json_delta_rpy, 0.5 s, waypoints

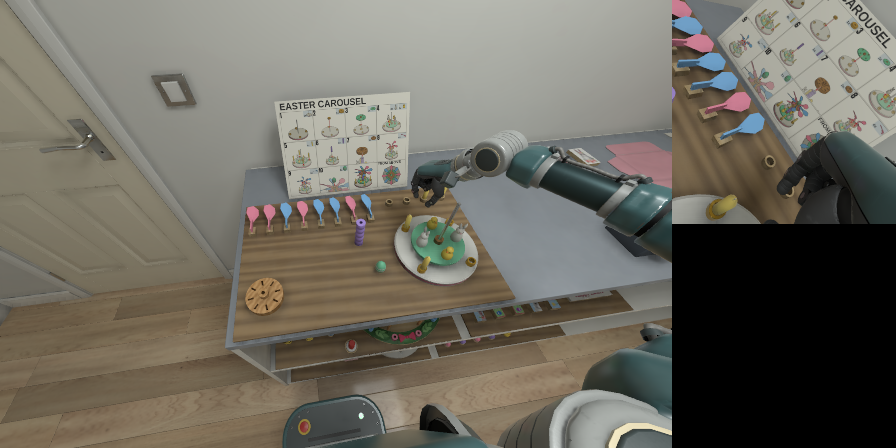R 551 -314 141, -1 0 -100, 90 44 -1, 14, tips 15 27 124, 16 68 126, 7 44 74, -10 40 66, -22 39 60. Base. Camera 127 -17 619, 61 -9 -79, -15 -99 0

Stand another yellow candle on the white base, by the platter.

{"arm": {"position": {"x": 101.1, "y": -81.3, "z": -37.9}, "rotation": {"roll": -0.3, "pitch": -0.4, "yaw": 10.9}, "grip": 0.14, "thumb": {"thumb_x": 0.1, "thumb_y": -0.1, "thumb_z": 0.0}, "index": {"index_x": 0.2, "index_y": -0.3, "index_z": 0.0}, "middle": {"middle_x": -0.1, "middle_y": -0.7, "middle_z": -0.7}, "ring": {"ring_x": -0.1, "ring_y": 0.0, "ring_z": -0.1}, "little": {"little_x": 0.3, "little_y": -0.1, "little_z": 0.0}}, "base": {"forward": -0.2, "left": 0.0, "turn_left": 0.0}}
